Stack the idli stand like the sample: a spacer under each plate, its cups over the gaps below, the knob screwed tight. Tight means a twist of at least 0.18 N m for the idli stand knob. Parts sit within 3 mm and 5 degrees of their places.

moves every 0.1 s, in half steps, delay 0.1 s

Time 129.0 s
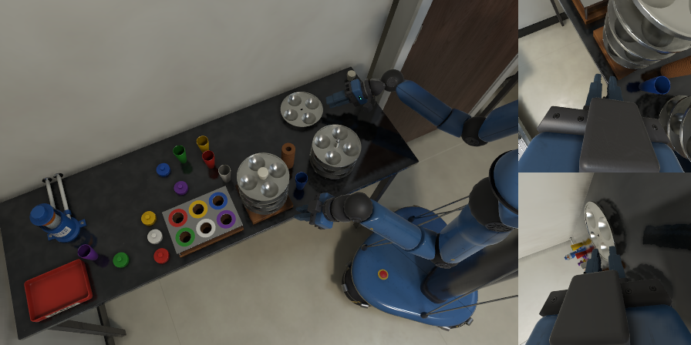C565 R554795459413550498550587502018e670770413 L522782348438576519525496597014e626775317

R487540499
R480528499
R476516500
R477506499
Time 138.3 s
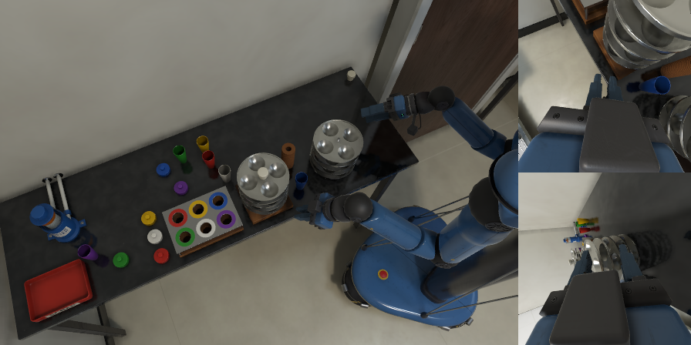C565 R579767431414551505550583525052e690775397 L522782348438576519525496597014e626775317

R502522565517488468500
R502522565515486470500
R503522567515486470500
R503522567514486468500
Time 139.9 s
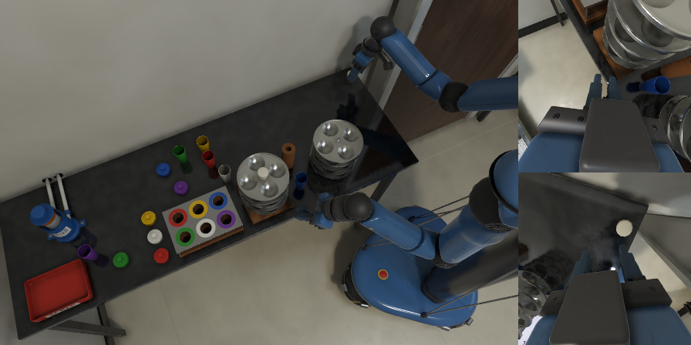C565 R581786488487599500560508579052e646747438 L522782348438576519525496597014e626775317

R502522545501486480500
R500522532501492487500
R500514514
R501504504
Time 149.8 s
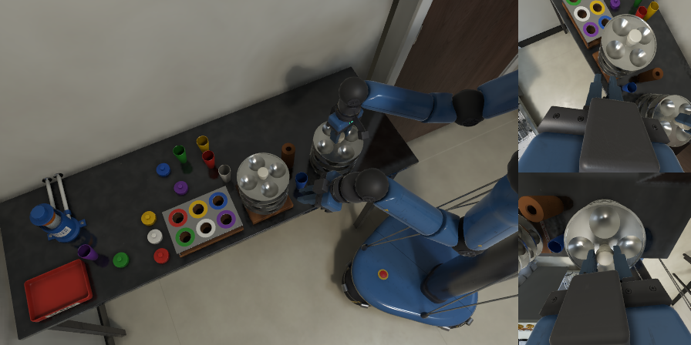C565 R556762405500600500590500544032e634716399 L523745348438576519525496597014e626738317

R500510497498598501500
R499510498498598501500
R499508498500598500500
R499506498500598500500
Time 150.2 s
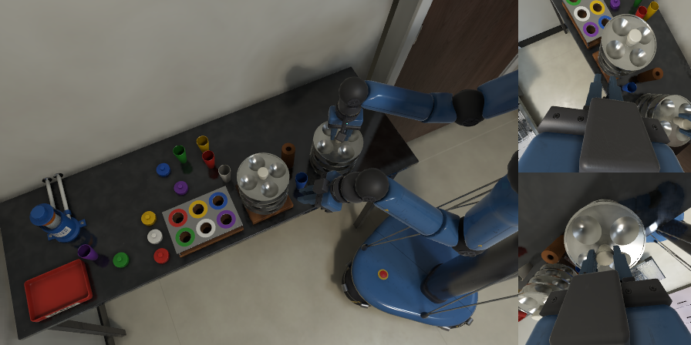C565 R556762405500600500596500472032e634716399 L523745348438576519525496597014e626739317

R499506498498598501500
R499504498498600501500
R499502498500600500500
R499500498500592500510
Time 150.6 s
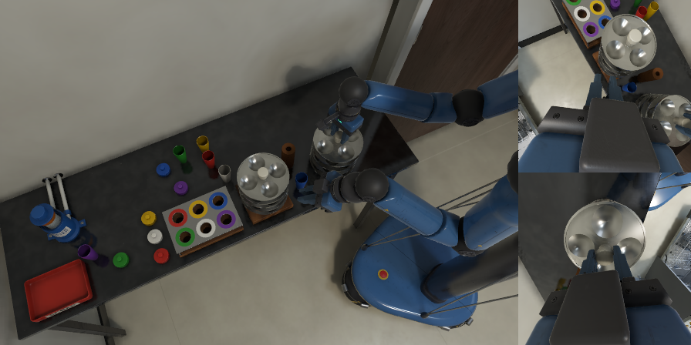C565 R556762405500600500551500414032e634716399 L523745348438576519525496597014e626739317

R499500498500556500500
R497500500500520500500
hold
R500500500500492500500
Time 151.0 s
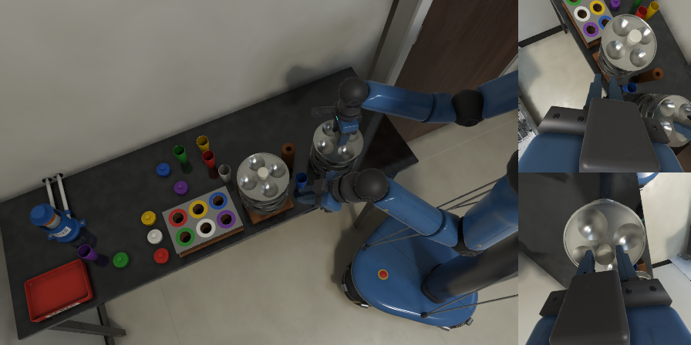C565 R556762405500600500519500402042e634716399 L522745348438576519525496597014e626739317

R503500500500454500500
R503500500500414500500
R500500500500394500500
R500500500500390500500
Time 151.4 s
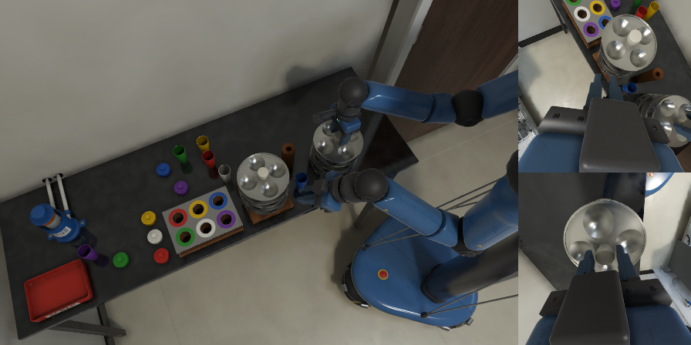C565 R556762405500600500559500419042e634716399 L522745348438576519525496597014e626739317

R500498500500392500500
R500500500500392500500
R500500500500390500500
R502500499500392500500
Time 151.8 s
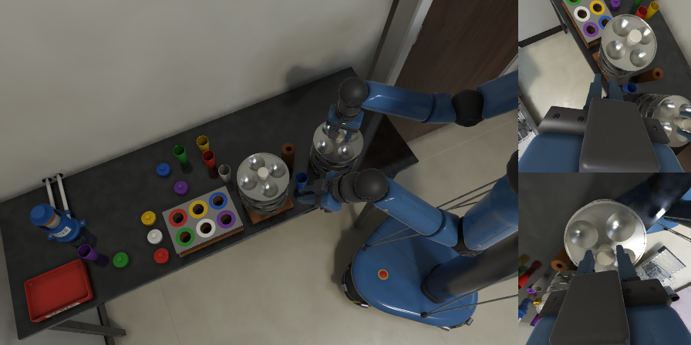C565 R556762405500600500599500488042e635716399 L522745348438576519525496597014e626739317

R502498499500392500500
R500498500500392500500
R500500500500390500500
R500500500500390500500
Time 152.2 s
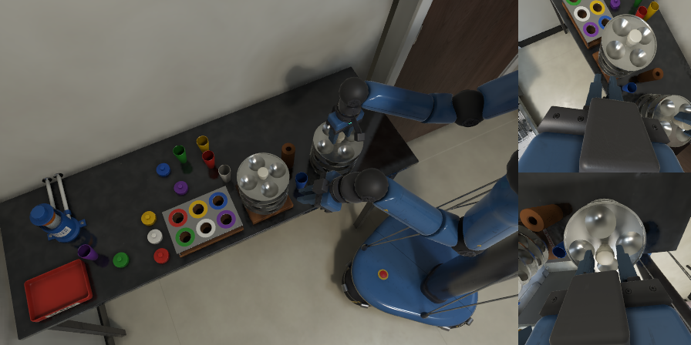C565 R556762405500600500576500565042e635716399 L522745348438576519525496597014e626739317

R500500500500392500500
R500498500500392500500
R500498500502392499500
R500500500502392499500
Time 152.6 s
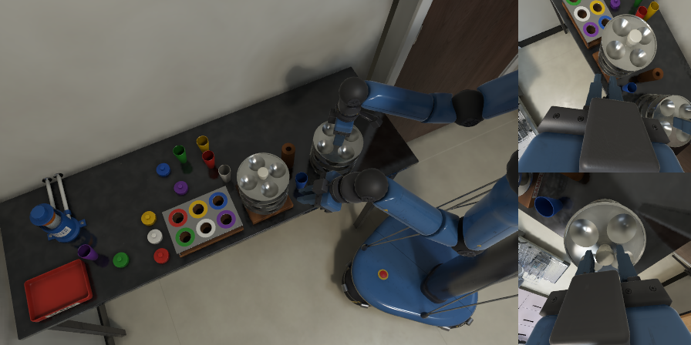C565 R556762405500600500504500600042e635716399 L522745348438576519525496597014e626739317

R502500499500392500500
R500500500500392500500
R500500500500390500500
R500500500500390500500
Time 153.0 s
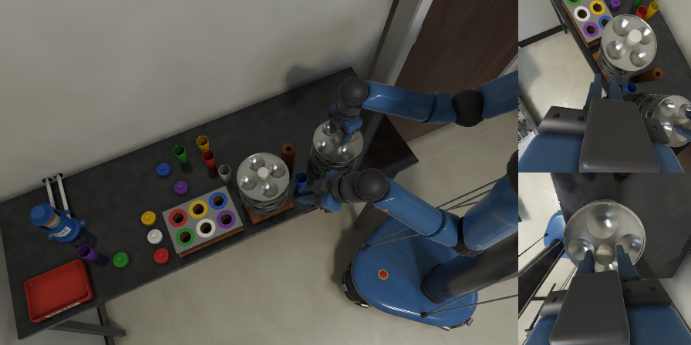C565 R556762405500600500430500571042e635716399 L522745348438576519525496597014e626739317

R501500502500392500500
R500500500500392500500
R502498499500392500500
R502498499500392500500
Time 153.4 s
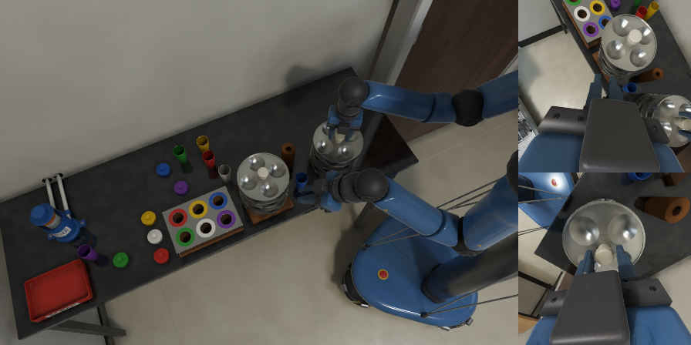C565 R556762405500600500400500497042e634716399 L522745348438576519525496597014e626739317

R500500500500392500500
R500500500500392500500
R500500500500390500500
R500500500500398500500
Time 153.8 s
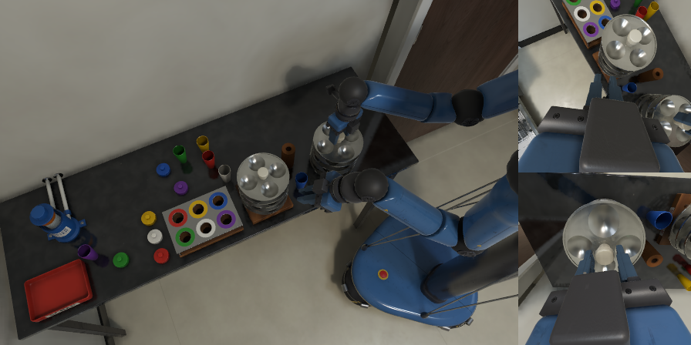C565 R556762405500600500434500425042e634716399 L522745348438576519525496597014e626739317

R500500500500438500500
R502498499500478500500
hold
R500500500500500500460
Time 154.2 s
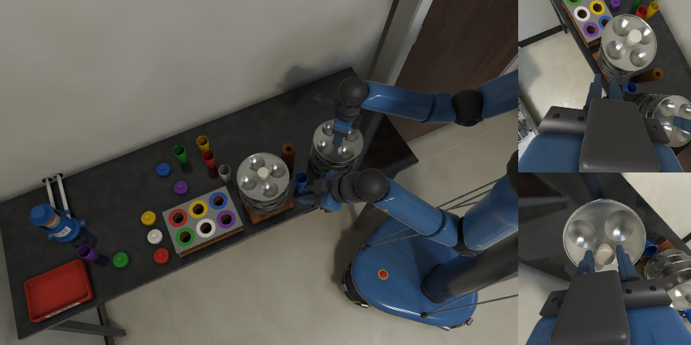C565 R556762405500600500468500405042e634716399 L522745348438576519525496597014e626739317

R500500500500502500460
R500500500501502502460
hold
R500500500500500500462
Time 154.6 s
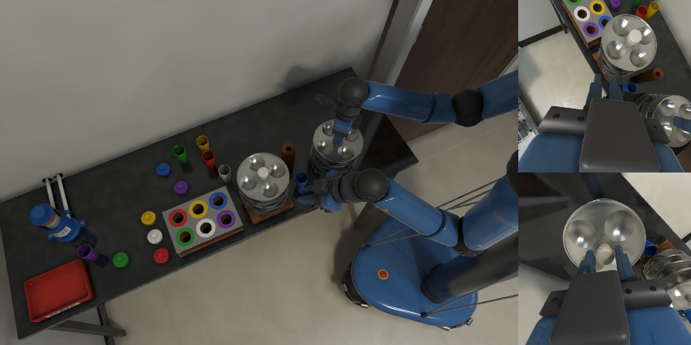C565 R556762405500600500467500406032e635716399 L522745348438576519525496597014e626739317

hold
hold
hold
R500500500500544500500
R500502500500590500500
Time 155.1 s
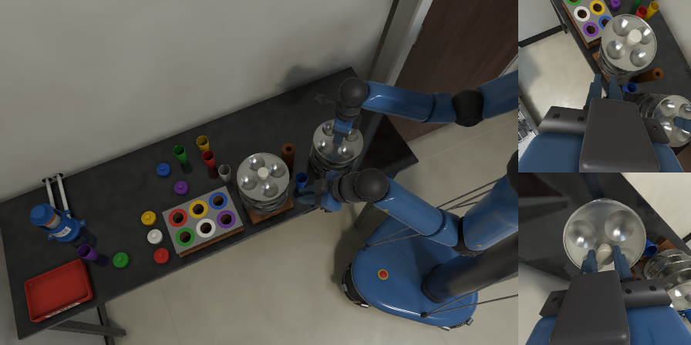C565 R556762405500600500455500411032e635716399 L522745348438576519525496597014e626739317

R500504500500608500500
R500506500500608500500
R500506500500608500500
R500508500500608500500
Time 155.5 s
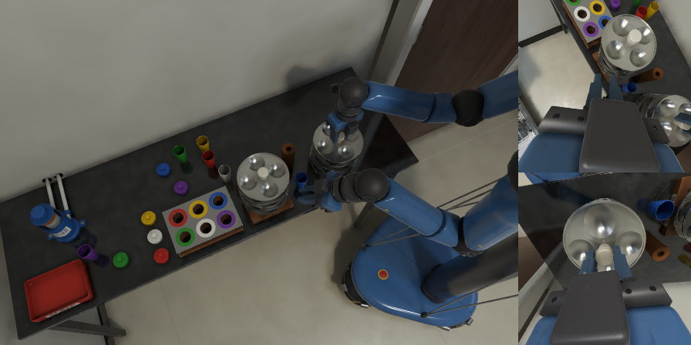C565 R556762405500600500404500471032e634716399 L523745348438576519525496597014e626738317

R500508500500610500500
R500508500500610500500
R500508500500608500500
R500508500500608500500
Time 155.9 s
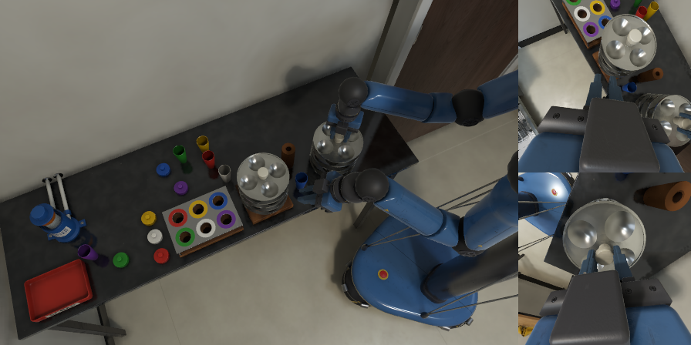C565 R556762405500600500414500551032e634716399 L523745348438576519525496597014e626738317

R500508500500608500500
R500508500500608500500
R500508500500608500500
R500508500500610500500
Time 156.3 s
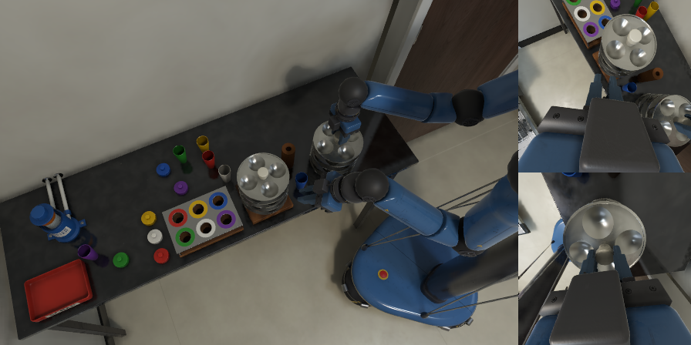C565 R556762405500600500478500598032e634716399 L523745348438576519525496597014e626739317

R500508500500610500500
R500508500500610500500
R500508500500608500500
R500508500500608500500
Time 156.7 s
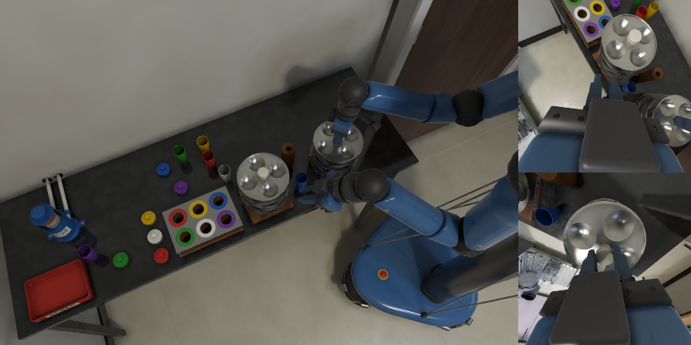C565 R556762405500600500557500582032e634716399 L523745348438576519525496597014e626739317

R498508501500608500500
R500508500500610500500
R500508500500610500500
R500508500500608500500
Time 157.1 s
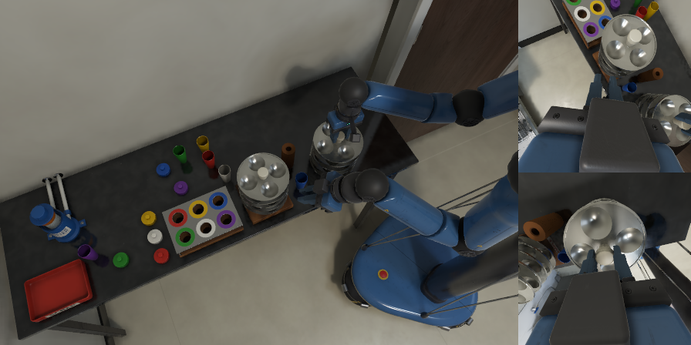C565 R556762404500600500599500514032e635716399 L523745348438576519525496597014e626739317

R500508500500608500500
R500506500500608500500
R500504500500610500500
R500504500500608500500
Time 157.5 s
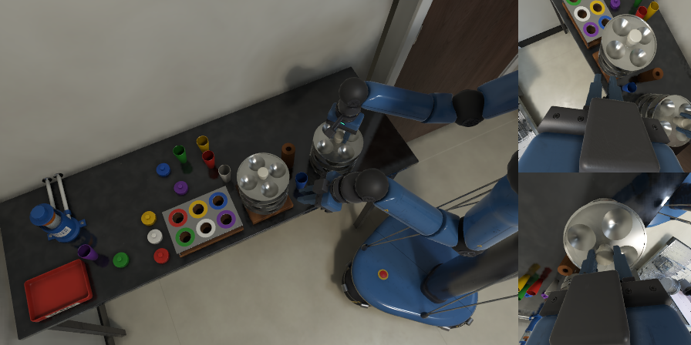C565 R556762404500600500577500437032e635716399 L523745348438576519525496597014e626739317

R500502500500608500500
R500500500500602500510
R500500500500564500500
hold
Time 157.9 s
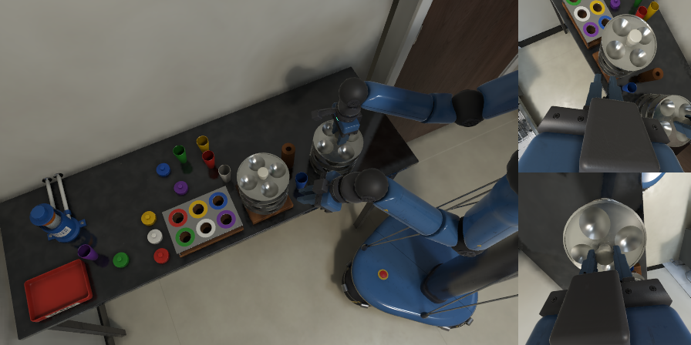C565 R556762405500600500521500402032e635716399 L522745348438576519525496597014e626739317

hold
R500500500500500500500
hold
R500500500500492500500
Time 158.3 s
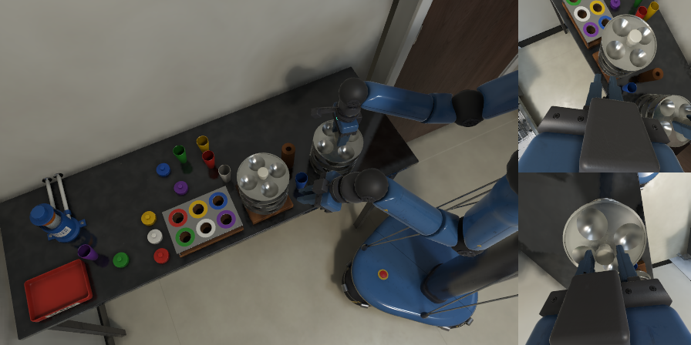C565 R556762405500600500519500402042e635716399 L522745348438576519525496597014e626739317

R500500500500454500500
R500498500500414500500
R502498499500396500500
R502500499500392500500
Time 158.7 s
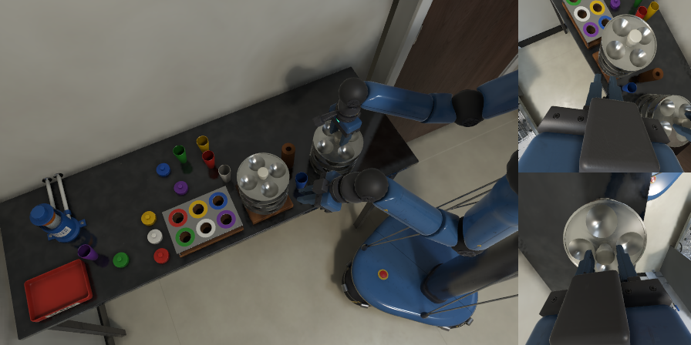C565 R556762405500600500567500426042e635716399 L522745348438576519525496597014e626739317

R500500500500390500500
R500500500500390500500
R501500502500392500500
R501500502500392500500
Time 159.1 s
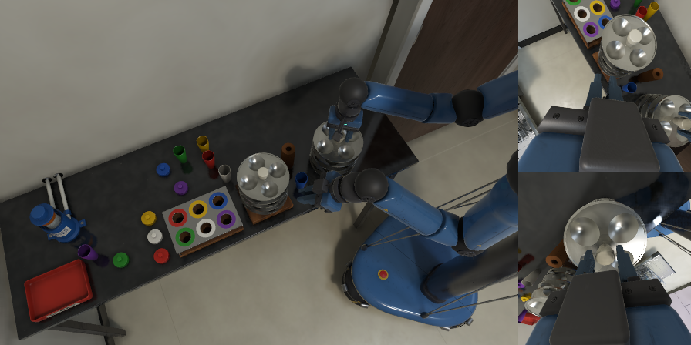C565 R556762405500600500600500499042e635716399 L522745348438576519525496597014e626739317

R500498500500392500500
R500498500500392500500
R500500500500392500500
R500500500502392499500
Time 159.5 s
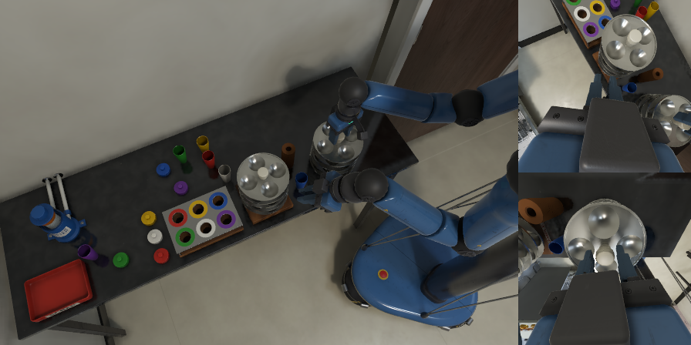C565 R556762405500600500569500572042e635716399 L522745348438576519525496597014e626739317

R502500499502390499500
R502500499500392500500
R500500500500392500500
R500500500500392500500
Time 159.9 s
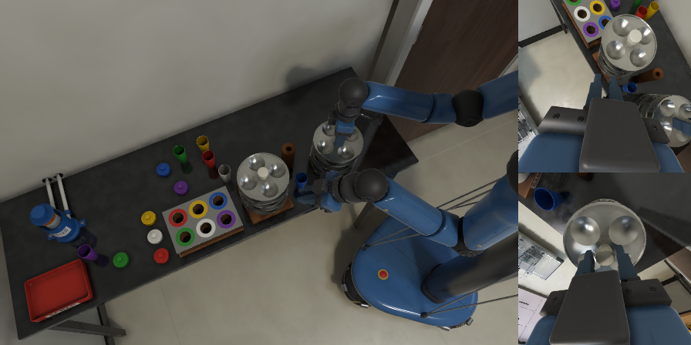C565 R556762405500600500494500600042e635716399 L522745348438576519525496597014e626739317

R500500500500392500500
R500500500500390500500
R500498500500390500500
R500498500500392500500
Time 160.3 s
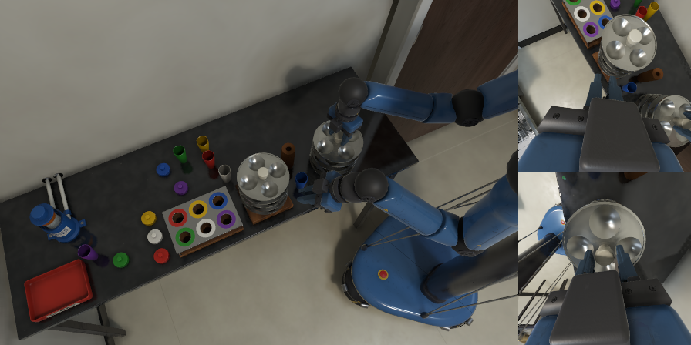C565 R556762405500600500422500563042e635716399 L522745348438576519525496597014e626739317

R502500499500392500500
R502500499500392500500
R500500500500390500500
R500500500500392500500
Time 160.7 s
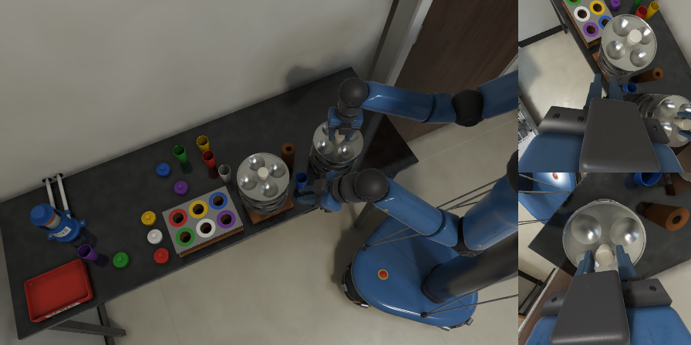C565 R556762405500600500401500486042e634716399 L522745348438576519525496597014e626739317

R500500500500392500500
R500500500500392500500
R500498500500392500500
R500498500500398500500
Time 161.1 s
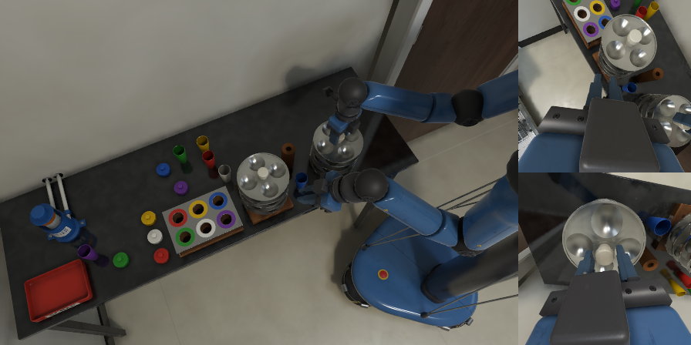C565 R556762405500600500451500413042e634716399 L522745348438576519525496597014e626739317

R502500499500436500500
R502500499
hold
R500498500500500500460
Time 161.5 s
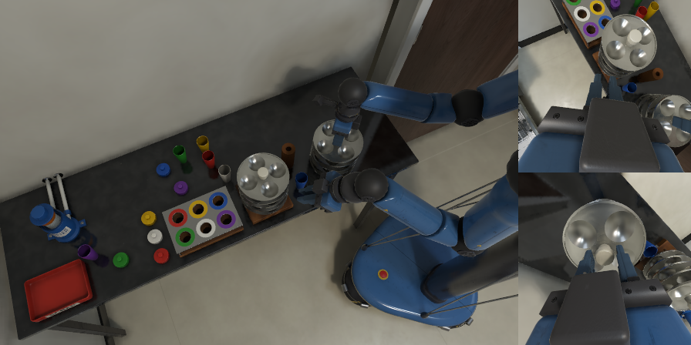C565 R556762404500600500468500405042e634716399 L522745348438576519525496597014e626739317

R500500500500500500460
R500500500500500500460
R500500500500500500466
hold
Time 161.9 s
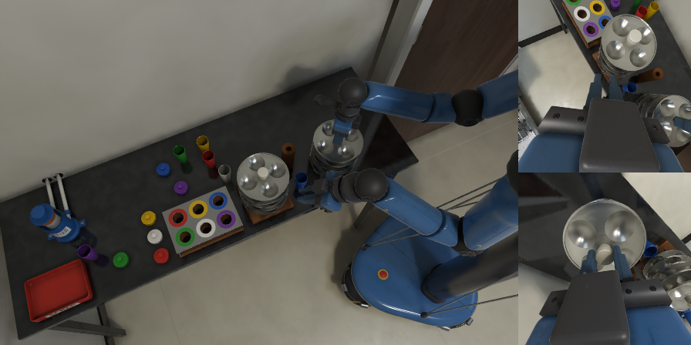C565 R556762405501600500468500405032e634716399 L522745348438576519525496597014e626739317

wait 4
R500502500501546502500
R500502500501592502500
R500504500500608500500
R500506500500608500500
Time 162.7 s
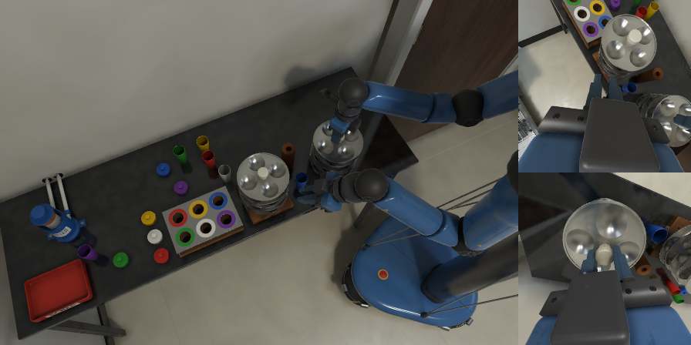C565 R556762405500600500424500436032e634716399 L522745348438576519525496597014e626738317

R500508500500608500500
R500510500500608500500
R500510500500610500500
R500510500500610500500
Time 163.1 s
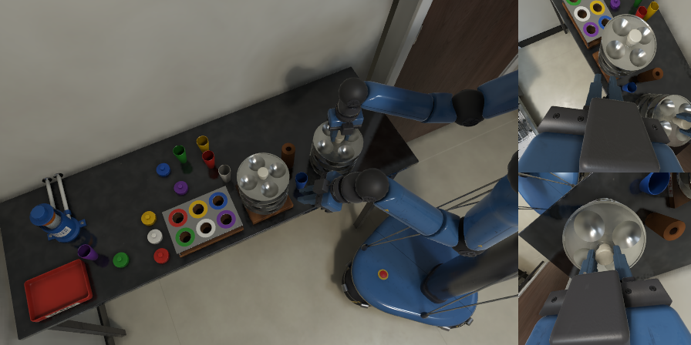C565 R556762405500600500402500522032e634716399 L523745348438576519525496597014e626738317

R500510500500608500500
R500510500500610500500
R500510500500610500500
R500510500500610500500
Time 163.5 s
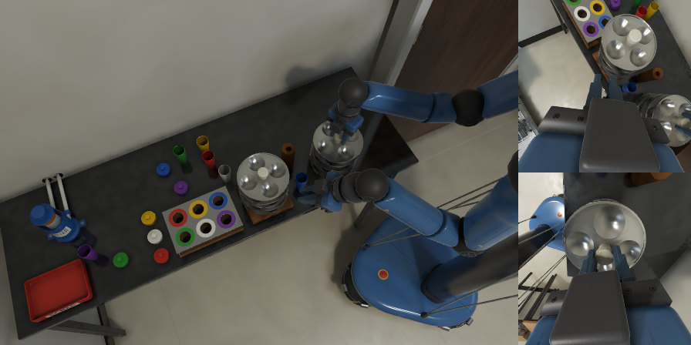C565 R556762405500600500441500581032e634716399 L523745348438576519525496597014e626739317

R500510500500608500500
R500510500500608500500
R500510500500610500500
R500510500500610500500
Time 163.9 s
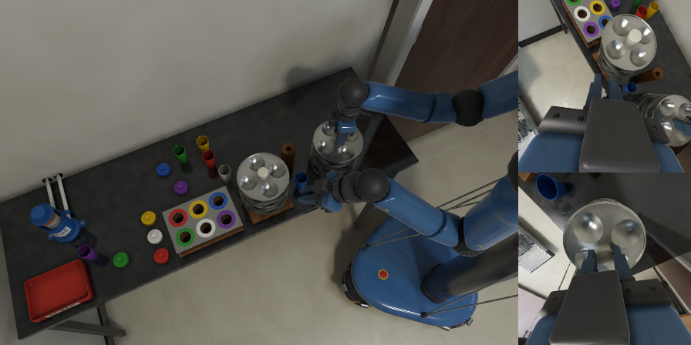C565 R556762405500600500529500596032e634716399 L523745348438576519525496597014e626739317

R500510500500610500500
R500510500500610500500
R500510500500610500500
R500510500500610500500
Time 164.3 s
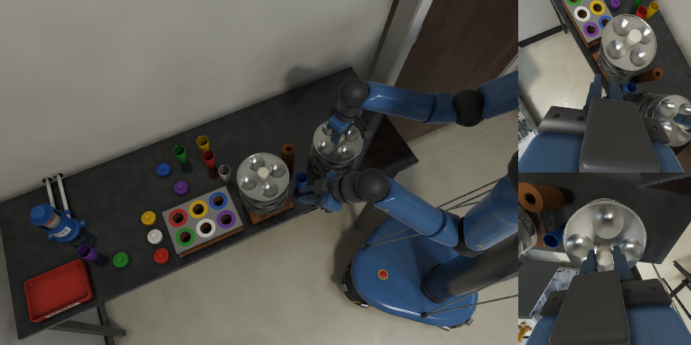C565 R556762404500600500590500543032e634716399 L523745348438576519525496597014e626739317

R500510500500608500500
R500510500500608500500
R500508500500610500500
R500506500500610500500
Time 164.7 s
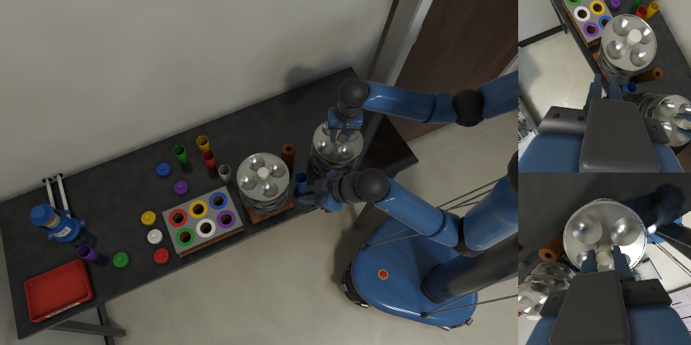C565 R556763404500600500596500473032e634716399 L523745348438576519525496597014e626739317

R500506500500610500500
R500504500500608500500
R500502500500608500500
R500502500500602500510
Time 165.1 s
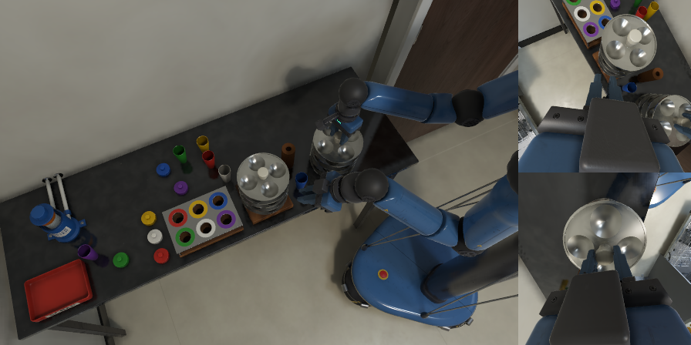C565 R556763405500600500537500407032e635716399 L522745348438576519525496597014e626739317

R500500500500564500500
R500500500500522500500
hold
R500500500500492500500
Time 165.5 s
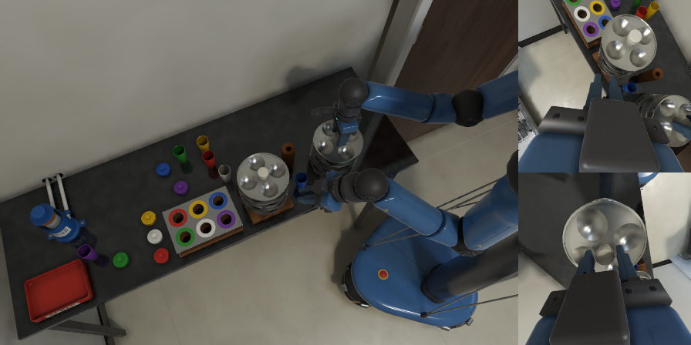C565 R556763405500600500519500402042e635716399 L522745348438576519525496597014e626739317

R500500500500454500500
R500500500500414500500
R500500500500396500500
R500500500500392500500
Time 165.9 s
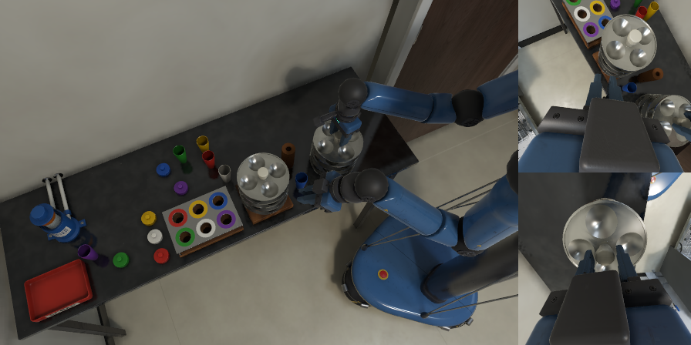C565 R556763405500600500567500426042e635716399 L522745348438576519525496597014e626739317

R500500500500390500500
R503500500500390500500
R503498500500392500500
R500498500500392500500
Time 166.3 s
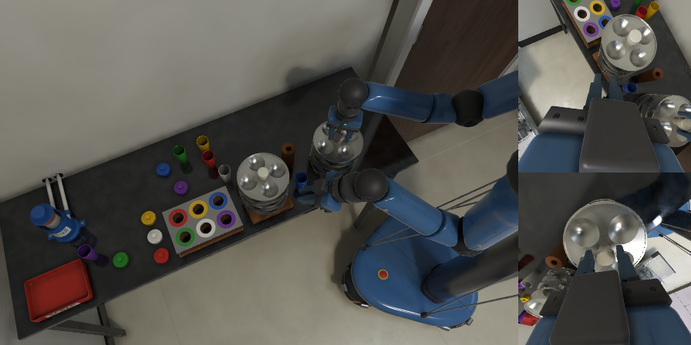C565 R556763405500600500600500499042e635716399 L522745348438576519525496597014e626739317

R500500500500392500500
R500500500500392500500
R500500500500392500500
R500498500500390500500
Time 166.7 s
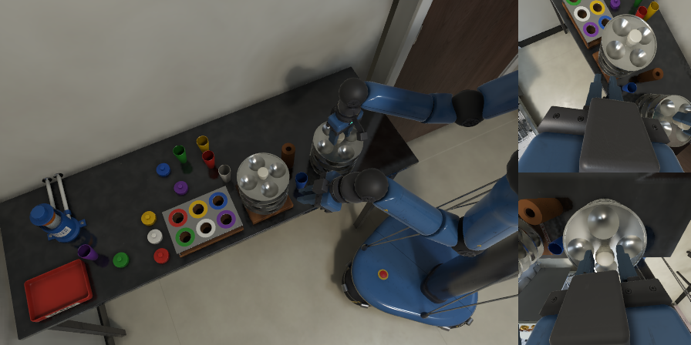C565 R556763405500600500569500572042e635716399 L522745348438576519525496597014e626739317

R500500500500392500500
R500500500500392500500
R500500500500392500500
R500500500500390500500
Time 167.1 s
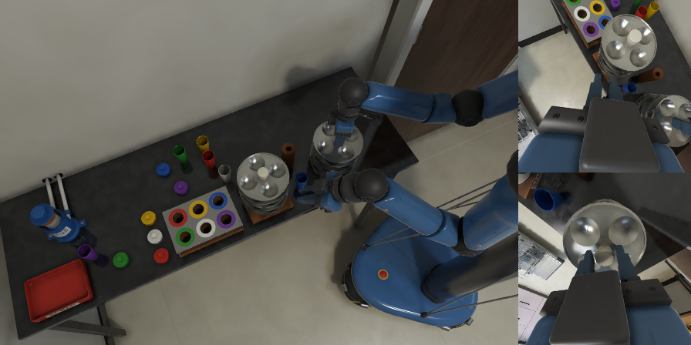C565 R556763405500600500494500600042e635716399 L522745348438576519525496597014e626739317

R502500499502392499500
R502498499500392500500
R500498500500390500500
R500500500500390500500
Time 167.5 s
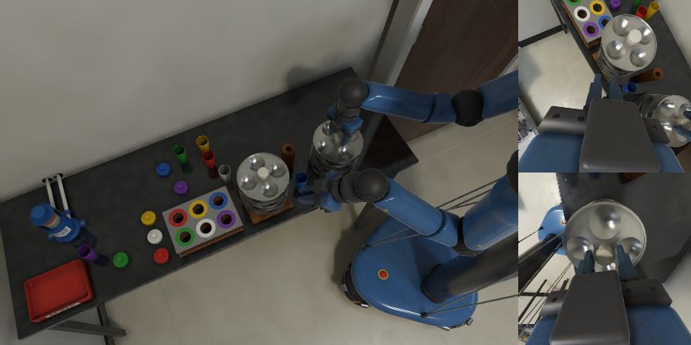C565 R556763405500600500423500563042e635716399 L522745348438576519525496597014e626739317

R500500500500392500500
R500500500500392500500
R500500500500392500500
R502500499500392500500
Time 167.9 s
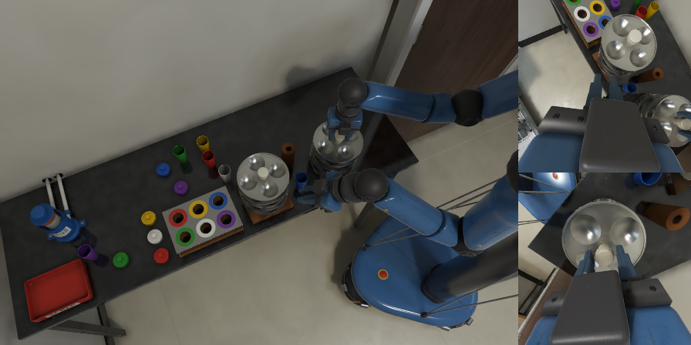C565 R556763405500600500401500487042e634716399 L522745348438576519525496597014e626739317

R502498499500390500500
R500500500500390500500
R500500500500392500500
R500500500498400501500
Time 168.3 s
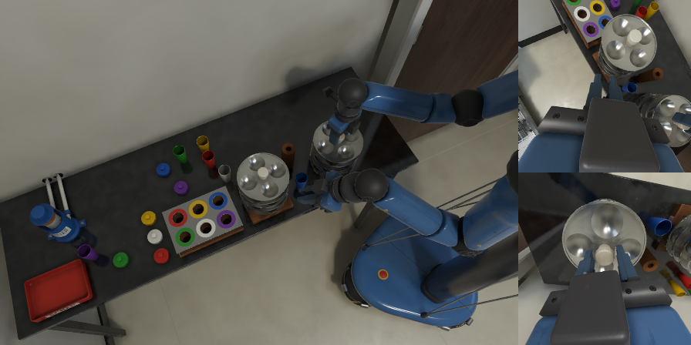C565 R556763405500600500443501418042e634716399 L522745348438576519525496597014e626739317

R500498500498436501500
hold
hold
R502500499500500500460
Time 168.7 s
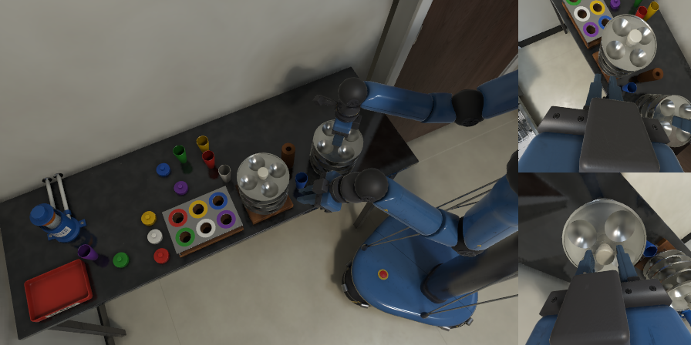C565 R556763405500600500468500405042e634716399 L522745348438576519525496597014e626739317

R502500499500500500460
R500500500500500500460
R500500500500500500462
R500500500
hold
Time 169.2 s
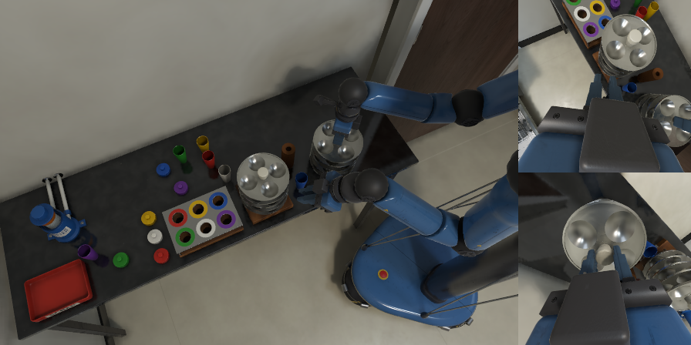C565 R556763405500600500468500405032e635716399 L522745348438576519525496597014e626739317

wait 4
R500502500500546500500
R500504500500592500500
R500504500500608500500
R500506500500610500500
